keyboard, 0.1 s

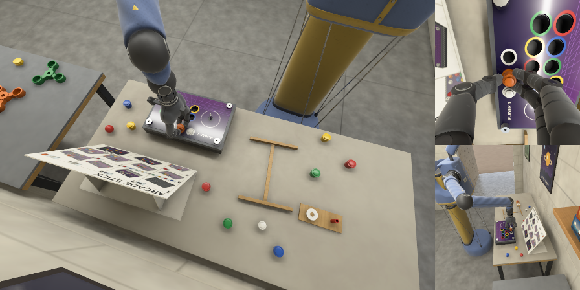R -156 682 372, 0 100 1, 37 0 93, 16, tips 0 -20 176, 15 19 177, -15 18 178. Base. Camera 765, -1 92 40, 100 1 0

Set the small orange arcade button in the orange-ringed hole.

> x15 thumb 0 -3 1 index 0 3 1 middle 0 3 1
